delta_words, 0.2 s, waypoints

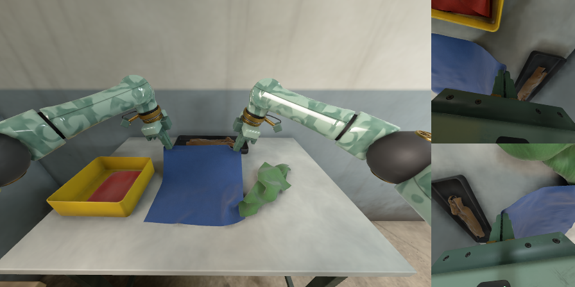R 79 292 447, -27 94 18, 0 19 -98, 2. L -177 291 458, 20 97 17, 1 -17 99, 2. Base. Head 0 32. Camera 1242, 0 52 85, 100 0 0

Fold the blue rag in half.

R down 2 away 2 tipaway 0 open 1 L away 2 ccw 1 close 2 B500500500 E499500
